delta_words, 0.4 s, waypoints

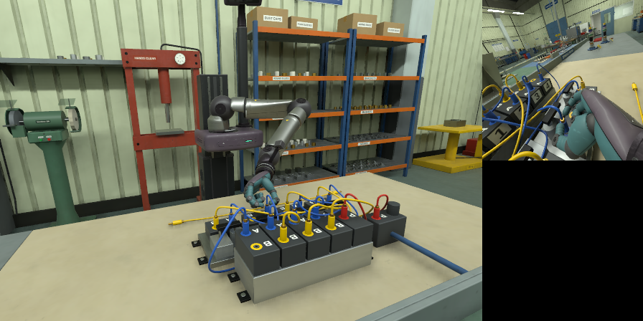R 67 313 663, 33 59 -74, -88 -10 -47, 8, tips 19 31 107, 18 64 108, 7 44 67, -10 43 59, -22 41 52. Base. Camera 1212, -1 25 97, 100 3 0

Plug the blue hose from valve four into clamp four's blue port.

R up 6 near 1 tipnear 1 tipleft 3 close 1t499500500i500499500m500500507r500498506l501498507 B500500500
